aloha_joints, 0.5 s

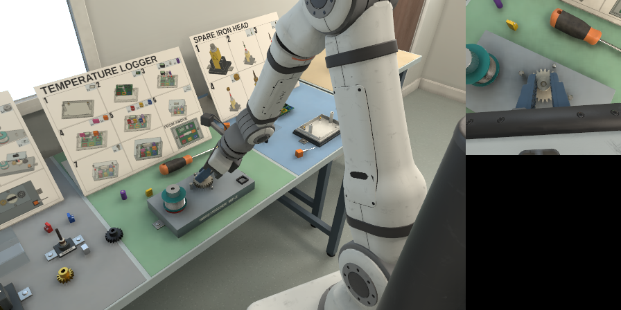R joints -8 20 132 95 25 48, 519 163 57, 38 48 -79, 79 -62 1, 19. Torso joints 412. Camera -158 328 644, 75 -28 -60, -36 -93 -1
[-0.148, 0.354, 2.309, 1.655, 0.434, 0.833, 0.17, 0.412]

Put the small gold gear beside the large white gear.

[-0.129, 0.299, 2.332, 1.568, 0.444, 0.907, 0.27, 0.412]
